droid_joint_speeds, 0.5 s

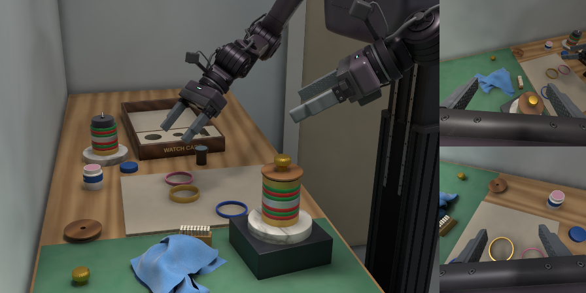R joints 16 31 -50 111 4 -61 -135, 537 -58 154, 73 14 -67, 19 -98 0, 82. L joints -20 47 43 122 -74 2 -123, 458 333 322, 67 -51 -54, -61 -79 -1, 110. Torso joints 822. Base. Camera 922 1054 587, -37 -85 -37, -91 40 0

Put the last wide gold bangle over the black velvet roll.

[0.09, -0.13, -0.44, -0.44, 0.39, 0.34, -0.07, 0.26, 0.00, 0.00, 0.00, 0.00, 0.00, 0.00, 0.00, 0.00, 0.000, 0.000, 0.000, 0.000]
